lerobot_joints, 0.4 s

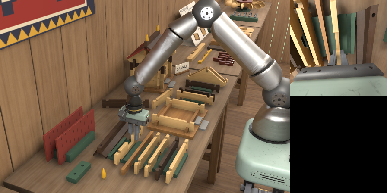R joints -1 42 19 103 -21 38 -57, 542 137 53, 1 0 -100, 100 -1 1, 11. Torso joints 532. Base. Camera 78 1155 787, 34 -83 -45, -92 -38 1
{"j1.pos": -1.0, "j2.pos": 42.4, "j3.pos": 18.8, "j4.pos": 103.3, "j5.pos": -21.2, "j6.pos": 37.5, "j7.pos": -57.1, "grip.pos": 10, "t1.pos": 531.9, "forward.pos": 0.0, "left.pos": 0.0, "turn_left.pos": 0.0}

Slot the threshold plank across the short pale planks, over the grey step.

{"j1.pos": 9.3, "j2.pos": 30.9, "j3.pos": 22.3, "j4.pos": 112.6, "j5.pos": -17.9, "j6.pos": 39.4, "j7.pos": -65.2, "grip.pos": 0, "t1.pos": 531.9, "forward.pos": 0.0, "left.pos": 0.0, "turn_left.pos": 0.0}
